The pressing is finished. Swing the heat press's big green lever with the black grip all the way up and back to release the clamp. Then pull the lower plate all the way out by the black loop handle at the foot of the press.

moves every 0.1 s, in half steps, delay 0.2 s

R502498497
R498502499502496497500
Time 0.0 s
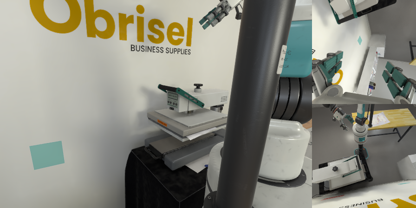C514 R555453442427568510499513401120e562413321

R493510503506490494500
R490518508509484489500
R488526511512478484500
R486530515513474482500
R483532515514474481500
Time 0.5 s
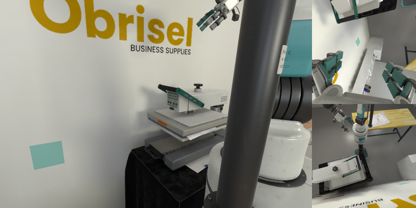C514 R554456443431572506509517402120e563413322

R483532515514474481500
R484532514514472481500
R485532517514472481500
R485532517514472481500
R485532517516472482500
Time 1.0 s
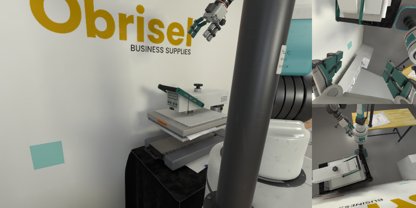C514 R548467449446584500541526413120e567412329

R483532515516472482500
R483532515514472481500
R485532517514472481500
R485530517514472481500
R485530517514474481500
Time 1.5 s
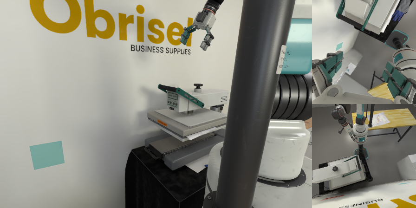C514 R544477455462593499569527432120e568412334

R485532517515474483500
R485530517515472483500
R485530517514472481500
R485530517514472481500
R485530517513472482500
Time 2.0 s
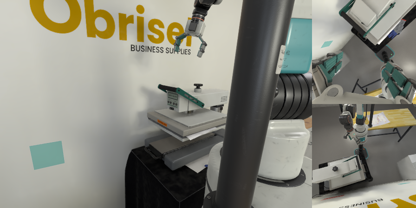C514 R539486461479598504588520457120e568412338

R485530517513472482500
R487530518516472482500
R486528519516472482500
R485528517513472482500
R484530518513472482500
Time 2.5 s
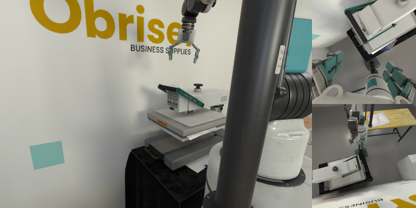C514 R534496466495599514599507486120e566412341

R484530518514472481500
R484528518514472481500
R485526517513472482500
R485528517513472482500
R485528517514472481500
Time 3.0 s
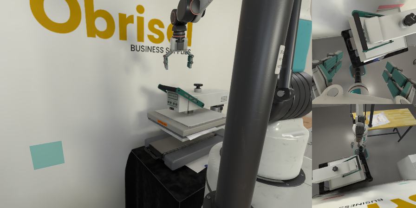C514 R530504472506596526599491511120e565412345

R484528518516472482500
R484528518515472483500
R484526518513472482500
R485526517514472481500
R485524517513474482500
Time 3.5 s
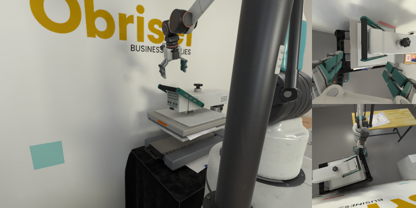C514 R524513478515589543588468536120e562413350

R487520513510478485500
R491516511508482486500
R494510506507488493500
hold
hold
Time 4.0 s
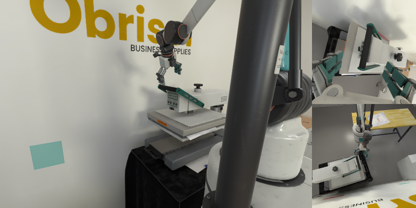C514 R520519482517582554573453549120e559414354

hold
hold
hold
R504496498
hold
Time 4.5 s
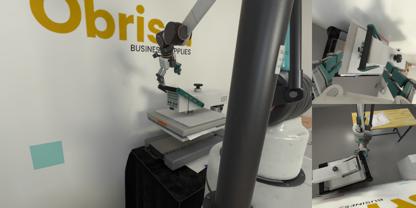C514 R520519482517582554574453549120e559414354

R505496496
R504496498
hold
hold
R506512509500500500460
R511526521500500500460
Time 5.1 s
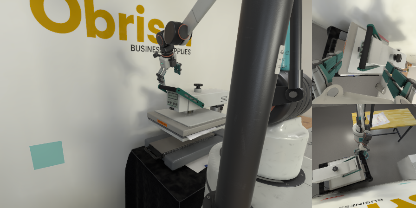C514 R521519482517582554574453549120e559414353

R512540534500500500460
R513550539500500500460
R514552537500500500466
R513546532
R511534521
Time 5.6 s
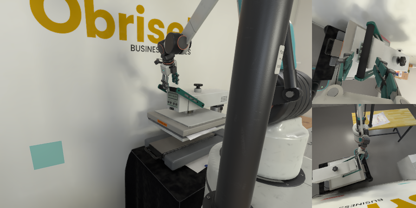C514 R524531491517582554574453549057e554417366

R507520511
R505508503
R503500499
hold
R501498498499500502474
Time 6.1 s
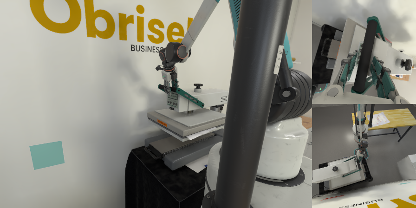C514 R525537495517582554574453549050e553419372

hold
R501496498500500500500
hold
hold
hold
R504494498
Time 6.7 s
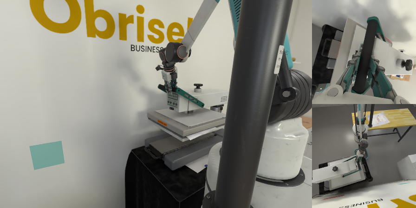C514 R525537495517583554574453549028e553419372

R510480504501500503500
R520462510499498506500
R530444516500498507500
R538436522502498508500
R550428529503498511500
R561424538503498511500
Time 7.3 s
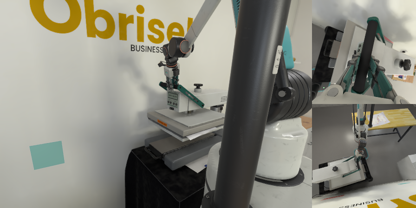C514 R529529497511585551576459551028e557417367

R569426544503498511500
R576434548501500510500
R580442550500500512500
R583450552500500512507
R585460553499502509506
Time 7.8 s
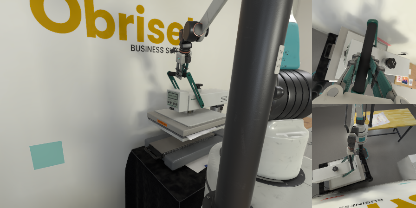C514 R545511508498587550579471554028e564416365

R583468552497502508500
R583476552498500511500
R585482553498500511500
R588490555498500511500
R588498555498502511500
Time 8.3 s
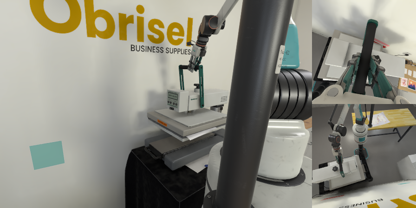C514 R566502522487588546582483555028e569419375

R586508554498502511500
R583516552496500510500
R581524551496500510500
R578532549497502508500
R575540547497502508500
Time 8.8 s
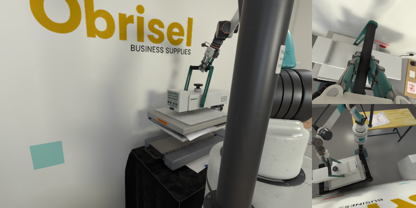C514 R592505540474588540583499556028e583434398

R572546543497502508500
R567554540497502508500
R560558535496500510500
R549554528497500508500
R538546522499502506500
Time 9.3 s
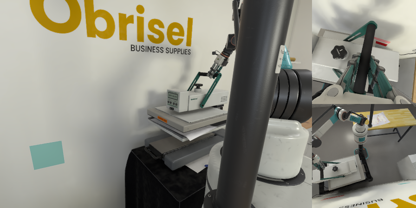C514 R613520553465586536583511555028e597457417

R526532511500502504500
R516518505501500503500
R507504500
hold
R506502499
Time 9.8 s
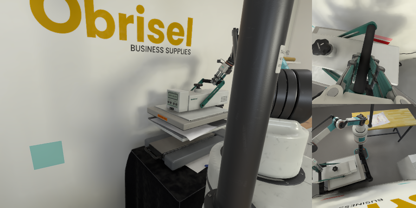C514 R620530558459585533582519555028e602471423

hold
R501498498500500500500
hold
hold
hold
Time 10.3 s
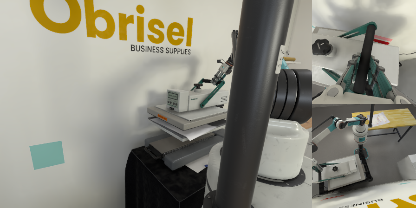C514 R620530558458585533582519555028e602472424

R502498497500500500520
hold
hold
hold
R497492493500500500532
R501476491501502498500
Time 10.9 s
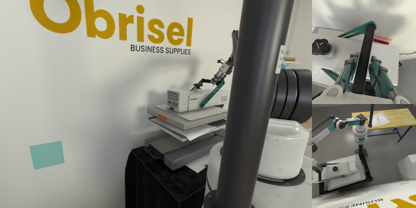C514 R621531559458585533582519555048e602472424

R509458489502502497500
R510434485501500494500
R503414480501500494500
R472420473504500490500
R441438463507500488500
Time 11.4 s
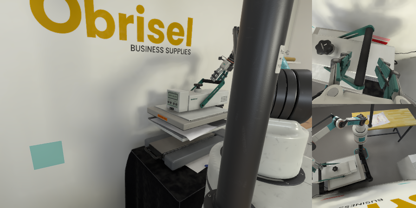C514 R623520557461586534582516554080e601466421

R418456453507500488500
R410470448505500489500
R408484447504500490500
R408492447503500492500
R408498447503500492500
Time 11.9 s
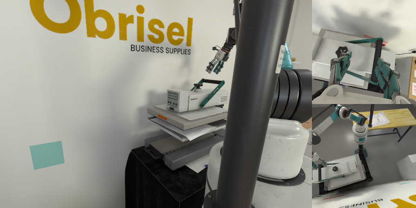C514 R604507546470588538584504555080e587439403

R407500444501500494500
R406504443501500494500
R407508442501498494500
R408512443501498494500
R408516443501500494500
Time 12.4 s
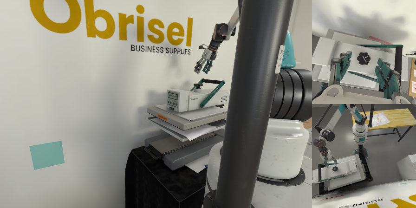C514 R578508532477588541584497554080e574425387

R411518442503500495500
R411520442503500495500
R412524440501500494500
R412528440500498496500
R416530442500498496500
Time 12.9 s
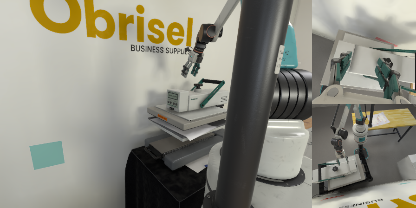C514 R553514516482588543584490554080e566419374

R417534444501500494500
R418538442501500494500
R419540440502500497500
R424544441502500497500
R427548443501500494460
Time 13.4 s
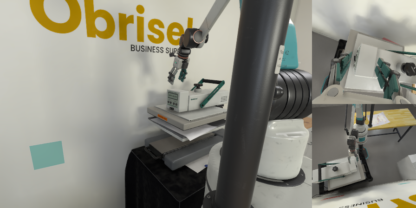C514 R531524503487588545583485554080e561417368

R429554444501498494460
R433560444501498494460
R440564446501500494460
R443568448500500496500
R449574449500500496500
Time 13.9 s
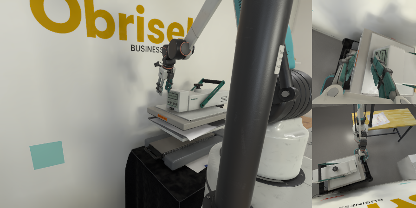C514 R509541486493587548582478553038e552419370

R458580450501500494500
R467584455501500494500
R477588462500500496500
R489580469500500496500
R496564476500500496500
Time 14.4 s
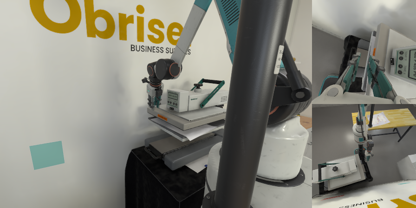C514 R497561474497586550581472552028e540425378

R500538486
R503514495
R506500499498500499500
hold
hold
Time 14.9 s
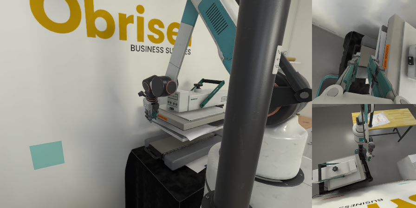C514 R494577469500586551580469552028e531433387

R503500499
R503508499e499512502
R503518499e499524502
R503526499e503534499
R503534499e500542500
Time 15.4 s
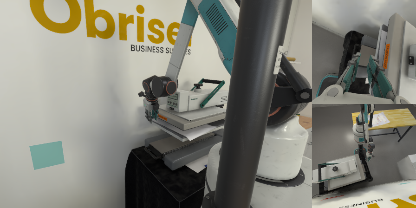C514 R494578469500586551580469552028e531435387

R501544498e497548505
R501550498e493550512
R503542499e495544508
R504532498e502538501
R504532498e503540499
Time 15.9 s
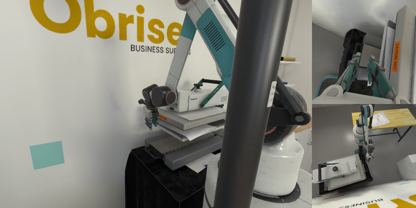C514 R494591469500586551580469552028e530447388

R504540498e498546503
R503542499e497546505
R503538499e498542503
R503534499e501540503
R503536499e501542503
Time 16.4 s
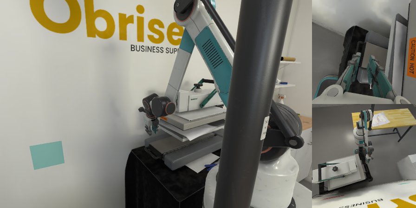C514 R494602469500586551580469552028e530458388

R503536499e501542503
R501536498e499542502
R501536498e499542502
R504536498e501542503
R504538498e501544503
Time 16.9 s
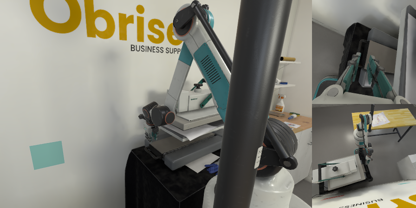C514 R494613469500586551580469552028e530470388

R503540499e501544503
R503534499e498540503
R503534499e502540501
R503538499e499542502
R501532498e498538503
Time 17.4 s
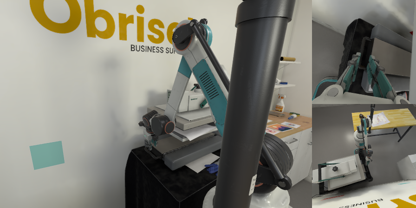C514 R494624469500586551580469552028e530481388

R501524498e506532494
R503516499e507524493
Re504514498
hold
hold
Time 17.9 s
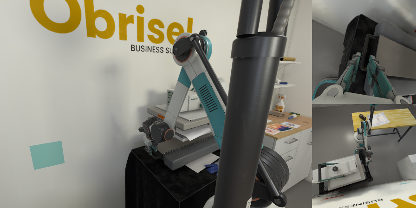C514 R494631469500586551580469552028e531487386

hold
hold
R501512506
R500526514
R501534522500498500500
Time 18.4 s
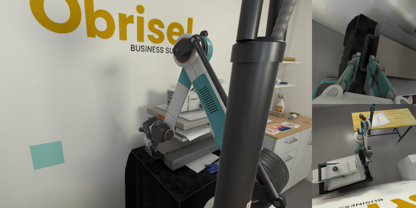C514 R494632469500586551580469552028e531488387

R503536521
R504534519
R503530518
R502524515
R501518510
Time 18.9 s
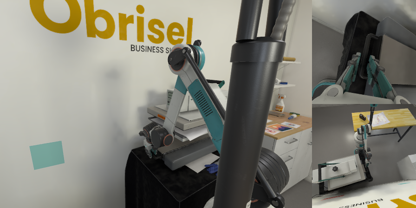C514 R494642475500586551579469553028e527497396

R502508504
hold
hold
R501498498499500502479
hold
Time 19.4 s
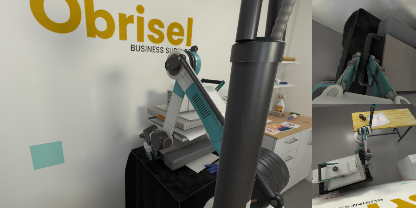C514 R495645477500586551579469553028e526499399

R503498499500500500500
hold
R499498497
R491498492
R479496485
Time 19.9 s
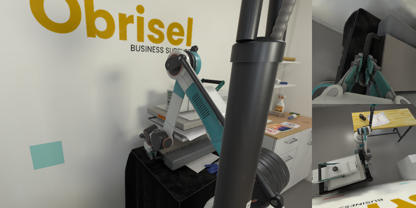C514 R495645477500586551579469552015e526499399

R468496475
R455496467
R439496457
R431496452
R426496449
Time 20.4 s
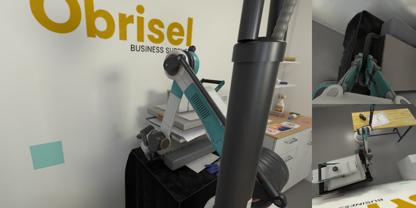C514 R489645473500586551580469552015e523499397

R421496446
R413496439
R408496435
R407496434
R407496437
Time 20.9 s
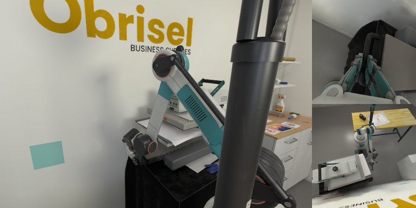C514 R466645458501586551580469552015e510500386

R409496438
R409496438
R409496438
R409496438
R409496438
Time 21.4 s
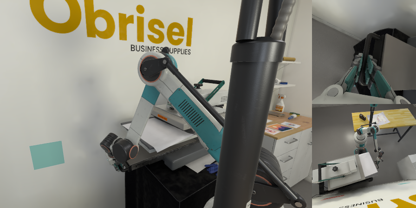C514 R442645442501586550580469551015e499503376

R409496438
R411496439
R411496439
R417496444
R426496449
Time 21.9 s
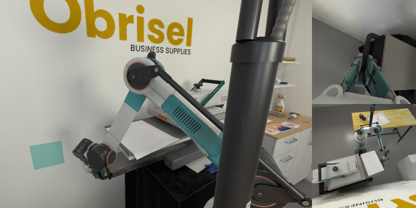C514 R419645426501586550580469551015e490509366

R439496457
R453496466
R465496476
R477496483
R489496491
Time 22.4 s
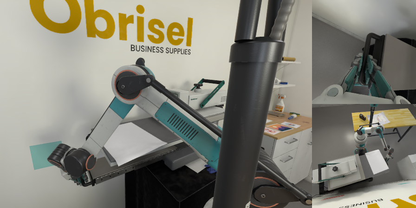C514 R403645416501586550580469552015e484514361

hold
hold
R501498498500500500500
hold
hold
hold
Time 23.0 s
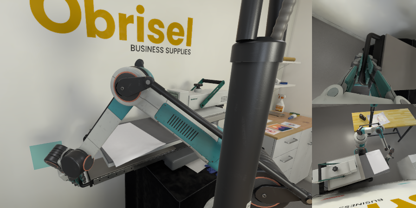C514 R403645416501586550580469552015e484514360

R503496499
hold
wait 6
R503496499500500500514
hold
hold
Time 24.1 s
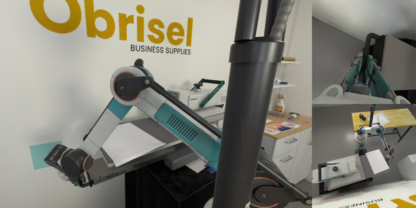C514 R403645416501586550580469552015e484514360

hold
hold
R503484492502498501500
R501470484501496503540
R502456475
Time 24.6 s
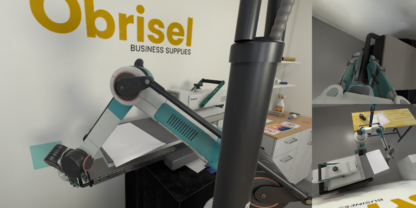C514 R403645416501586550580469552029e485513360

R503446469500500500500
R512444462
R519448458
R521460463
R518472471
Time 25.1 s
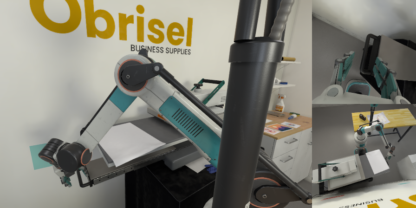C514 R403634408500586550579469553069e489505356

R510486485
R505494496
hold
hold
hold
